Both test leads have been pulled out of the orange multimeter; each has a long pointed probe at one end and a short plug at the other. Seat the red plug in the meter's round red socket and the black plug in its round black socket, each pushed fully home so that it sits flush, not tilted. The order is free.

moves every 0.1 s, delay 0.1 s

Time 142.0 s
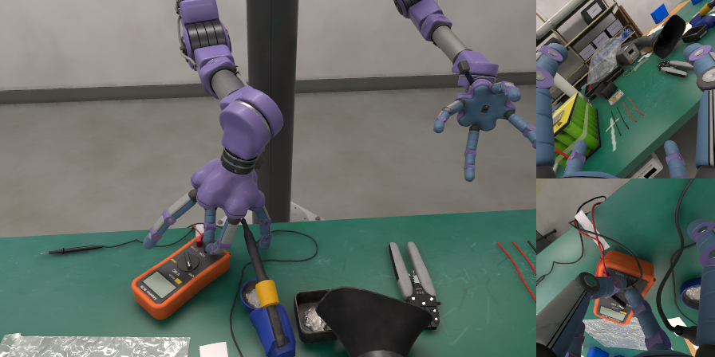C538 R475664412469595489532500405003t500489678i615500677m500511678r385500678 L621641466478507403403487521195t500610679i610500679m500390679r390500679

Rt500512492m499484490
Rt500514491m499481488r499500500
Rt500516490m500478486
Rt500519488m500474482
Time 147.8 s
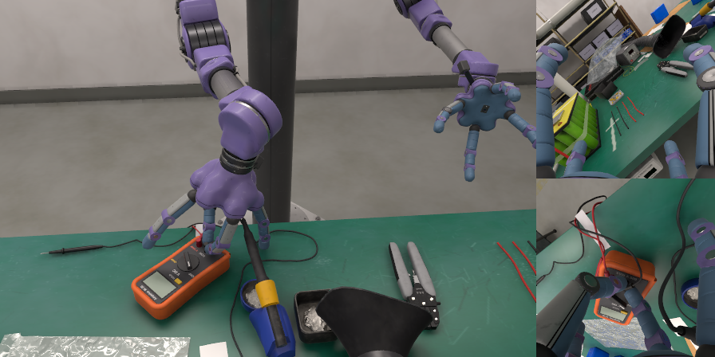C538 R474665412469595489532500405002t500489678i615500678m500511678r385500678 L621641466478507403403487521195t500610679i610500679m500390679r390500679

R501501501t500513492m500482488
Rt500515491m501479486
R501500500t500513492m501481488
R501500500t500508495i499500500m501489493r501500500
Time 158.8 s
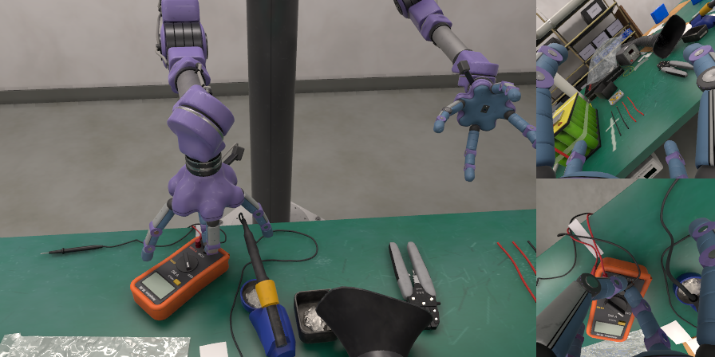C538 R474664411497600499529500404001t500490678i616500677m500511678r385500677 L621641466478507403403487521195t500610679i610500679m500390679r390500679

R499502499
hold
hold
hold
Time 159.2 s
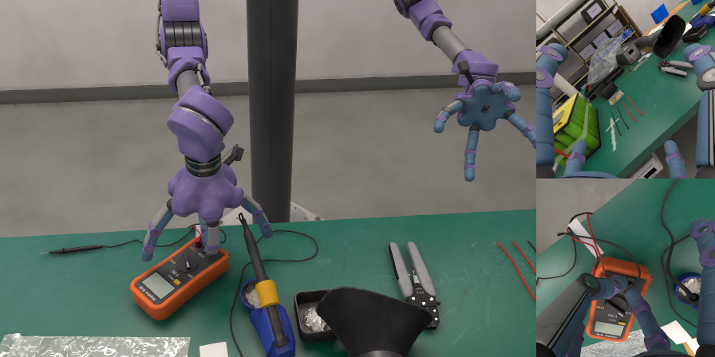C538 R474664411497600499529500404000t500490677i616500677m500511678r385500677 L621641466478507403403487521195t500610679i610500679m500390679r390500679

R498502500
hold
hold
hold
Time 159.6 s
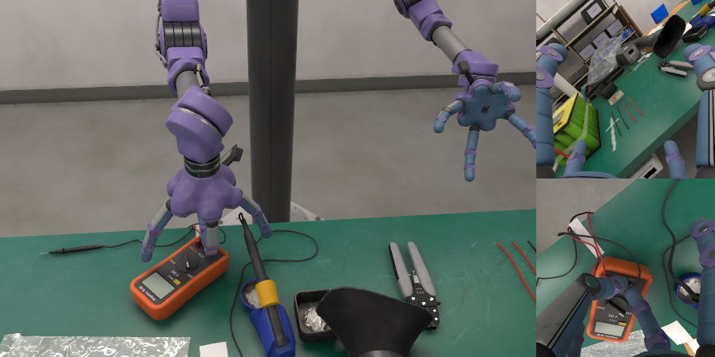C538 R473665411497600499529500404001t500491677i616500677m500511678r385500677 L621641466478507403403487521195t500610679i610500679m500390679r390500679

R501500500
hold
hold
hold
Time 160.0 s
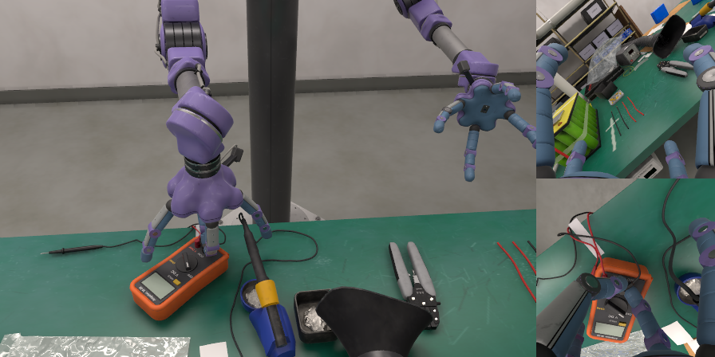C538 R473665411497600499529500404000t500491677i616500677m500511678r385500677 L621641466478507403403487521195t500610679i610500679m500390679r390500679

R500501500t500516490i499500500m500476484
Rt500514492m500479487
R500501500t500512493m500482489
Rt500509495m500487493
Rt500503498m500495498
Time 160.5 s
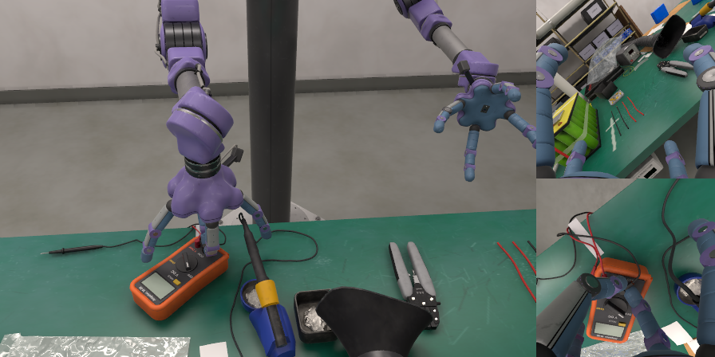C538 R473665411497600499529500404001t500490678i615500677m499511678r385500677 L621641466478507403403487521195t500610679i610500679m500390679r390500679

Rt500499500m500501500
Rt500497499m500503499
Rt500496499m500505499
R500501500t500494500i515500492m500506500r486500493
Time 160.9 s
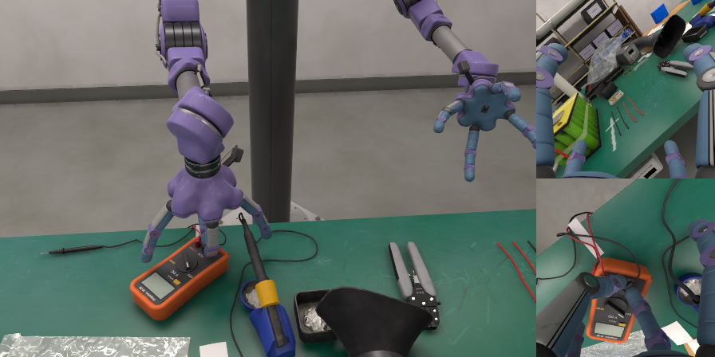C538 R473665411497600499529500404006t500487678i615500677m499513678r385500677 L621641466478507403403487521195t500610679i610500679m500390679r390500679

Ri521500489r483500491
Rt500497501i518500490r483500490
Rt500496501i516500489m501504501r484500489
R501500500i511500491r487500490
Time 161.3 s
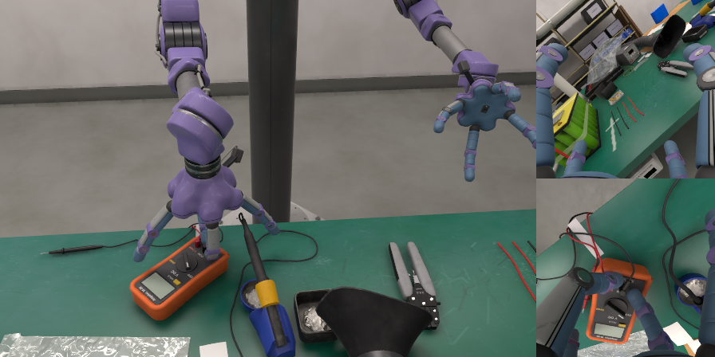C538 R473665411497600499529500404017t500482678i635500666m499518678r367500667 L621641466478507403403487521195t500610679i610500679m500390679r390500679

Ri508500493r490500492
R502499499i504500496
R502498499m500501500
R501496500
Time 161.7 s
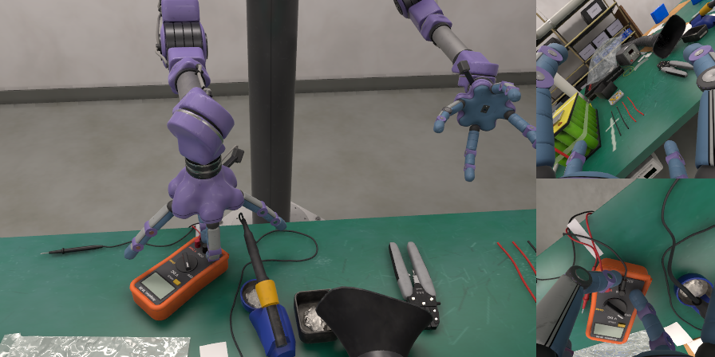C538 R474665411497600499529500404023t500479679i645500658m500521679r355500658 L621641466478507403403487521195t500610679i610500679m500390679r390500679

R500493500i501500500
R500490500
R499489500t500506500m500495500
R498493500500500501500
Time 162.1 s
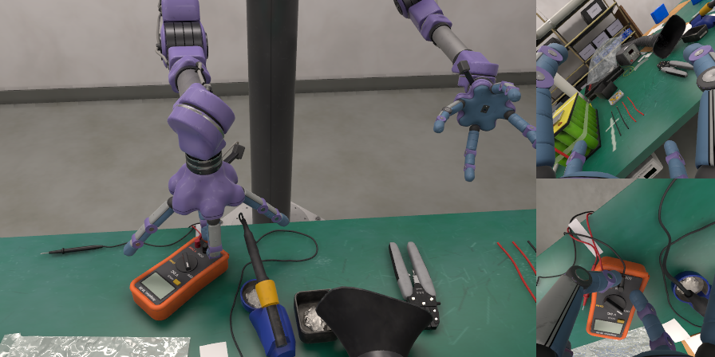C538 R474662411497600499529500404023t500479679i647500657m500522679r355500658 L621641466478507403403487521195t500610679i610500679m500390679r390500679

R497497499500500502500t500506500m500495500
R497499499t500506500m500494500
R497499500499500501500t500506500m500495500
R496499500499500502500t500506500m500494500
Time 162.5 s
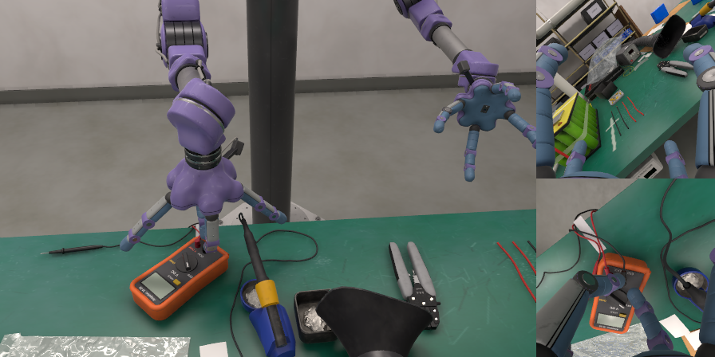C538 R473660411495600499529500404008t500487679i646500658m500515679r355500658 L621641466478507403403487521195t500610679i610500679m500390679r390500679

R497500500t500506499m500494499
Rm500494499
R499500500m500497498
Rt500505497i498500502m500492496r503500502
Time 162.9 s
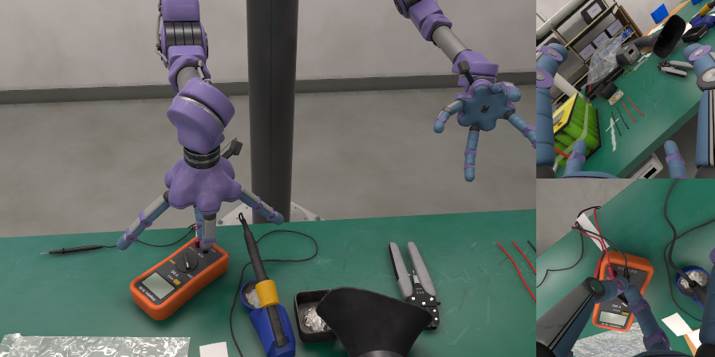C538 R472660411494600498529500404000t500493679i646500658m500510679r355500658 L621641466478507403403487521195t500610679i610500679m500390679r390500679

Rt500504498i495500504m500494497r507500506
Ri494500505
Rm500495497r506500505
Ri494500504r507500505
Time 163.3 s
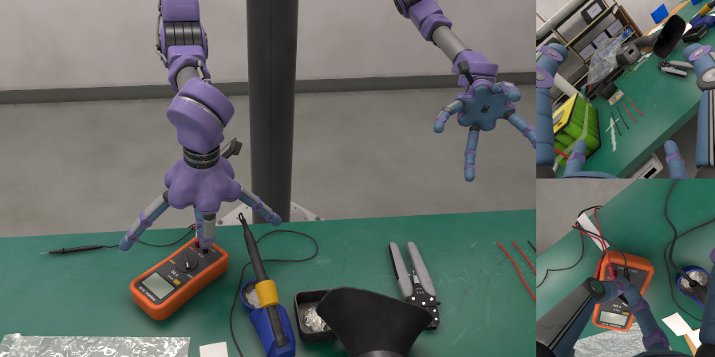C538 R472660411494600498529500404000t500493679i641500662m500509679r361500663 L621641466478507403403487521195t500610679i610500679m500390679r390500679

R500502500i494500504r506500504
R500505500i494500504r504500503
R500508501t500503498i496500503m500496497r502500502
R500509502r502500501
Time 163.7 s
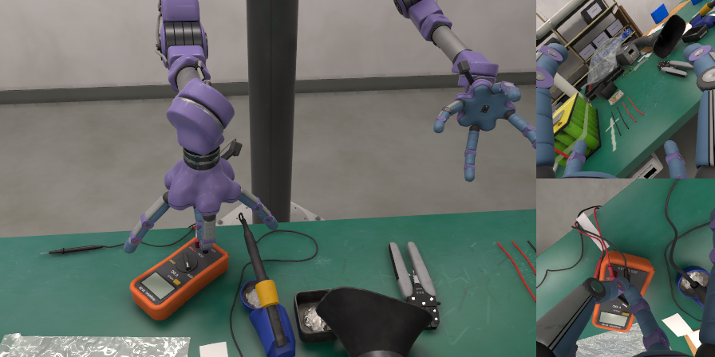C538 R472662411494600498529500404000t500493679i634500667m500509679r367500668 L621641466478507403403487521195t500610679i610500679m500390679r390500679

R500510502t500505497i499500501m500493496r501500500
R500512503m500491496r501500500
R500515504i499500501
R500517504r501500501
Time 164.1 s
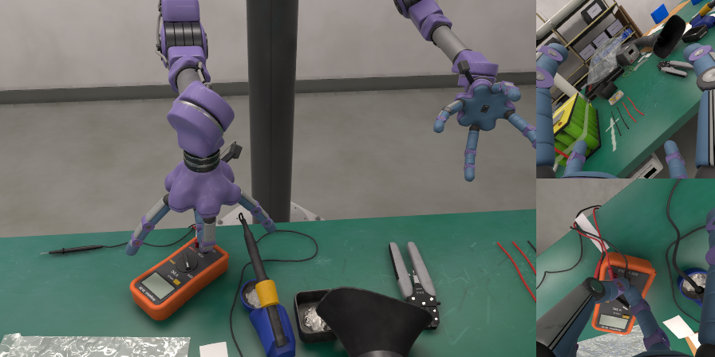C538 R472662411493600497529499404000t500494678i632500668m500510678r369500668 L621641466478507403403487521195t500610679i610500679m500390679r390500679

Ri498500501
hold
hold
R500507502
R499497500m500492496
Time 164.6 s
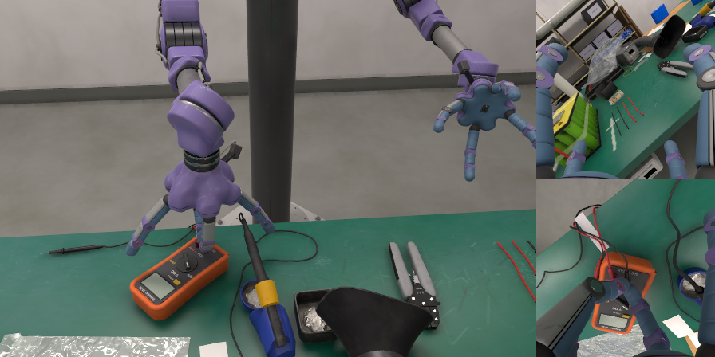C538 R472662411493600497529499404000t500494678i630500669m500510679r369500669 L621641466478507403403487521195t500610679i610500679m500390679r390500679

R499487500t500502498i504500497m500495497r496500497
R499477501t500496500i511500492m500501499r489500492
R500467503497500499500t500484501i514500490m500515500r486500490
R499461507493500498500t500493501i511500492m500506501r489500491
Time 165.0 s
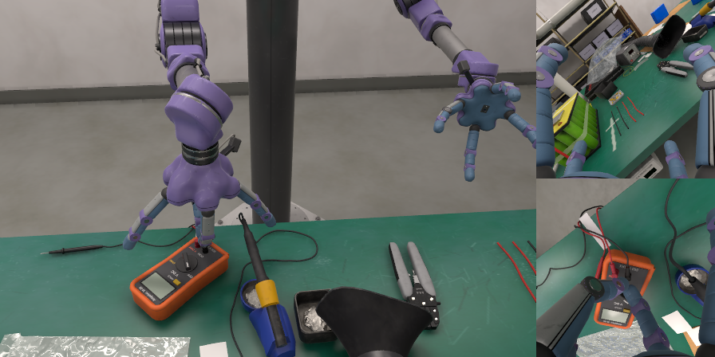C538 R471657411494600498529500404000t500492678i634500666m500509678r365500666 L621641466478507403403487521195t500610679i610500679m500390679r390500679

R497460514489500497500t500485500i506500495m500515501
R496463520487499496500t500488500m500511501
R495467527486499495500t500487500m500513500
R495472533485500494500t500485500m500516500
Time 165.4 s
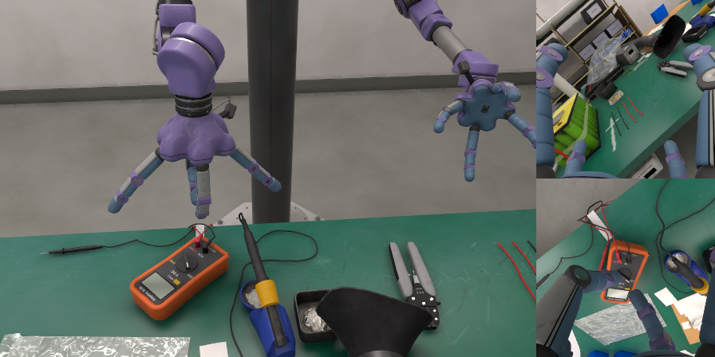C538 R470639417499598480529481406033t500473679i646500658m500525679r355500658 L621641466478507403403487521195t500610679i610500679m500390679r390500679

R494479534486500495500m500513500
R495486531487499495500
R497493521491499497500t500498500
hold
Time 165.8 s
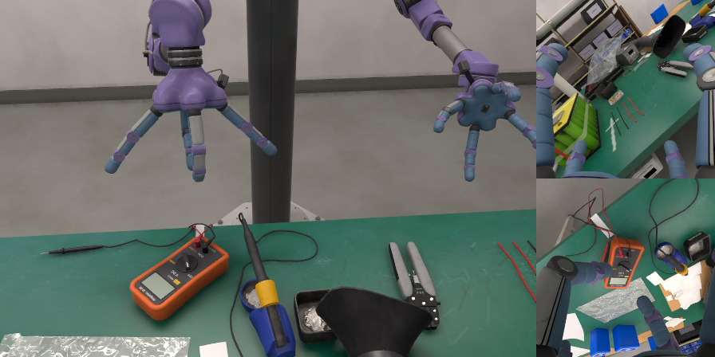C538 R468630430506591460528460413059t500460679i646500657m500539679r354500657 L621641466478507403403487521195t500610679i610500679m500390679r390500679

R501500501
hold
R500500501500500499500
hold
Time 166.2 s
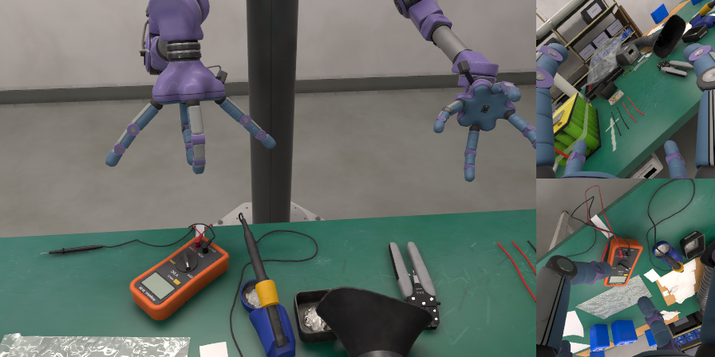C538 R468630431507591458528458413060t500460679i646500657m500540679r354500657 L621641466478507403403487521195t500610679i610500679m500390679r390500679

R499501500500500500500
hold
R500500500
hold
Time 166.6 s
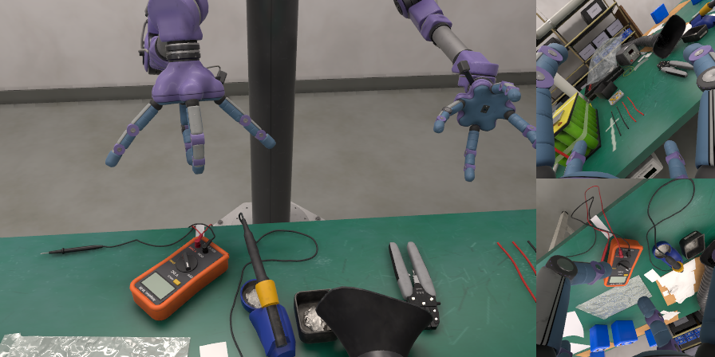C538 R468630431507591458527458413060t500460679i646500657m500540679r354500657 L621641466478507403403487521195t500610679i610500679m500390679r390500679

hold
hold
hold
hold
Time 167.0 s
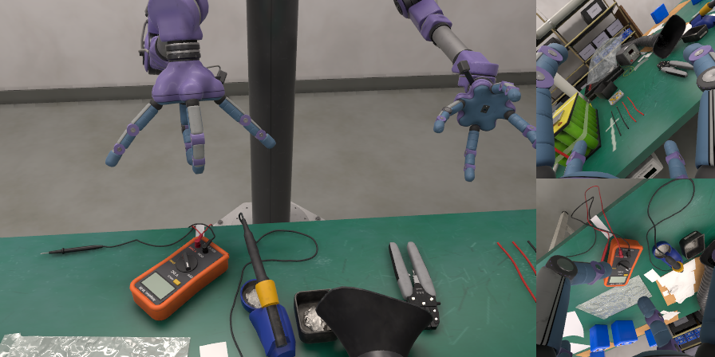C538 R468630431507591458527458413060t500460679i646500657m500540679r354500657 L621641466478507403403487521195t500610679i610500679m500390679r390500679

hold
hold
hold
hold
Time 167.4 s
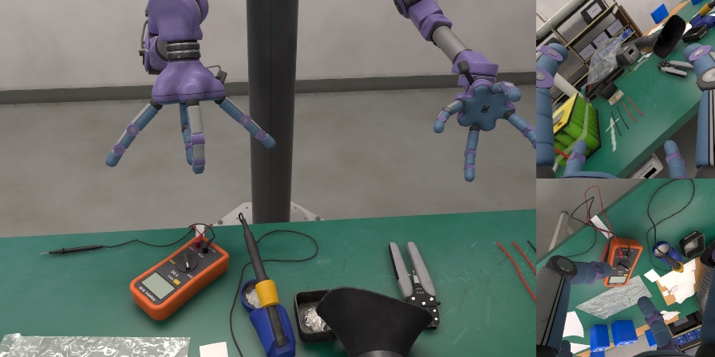C538 R468630431507591458528458413060t500460679i646500657m500540679r354500657 L621641466478507403403487521195t500610679i610500679m500390679r390500679

done
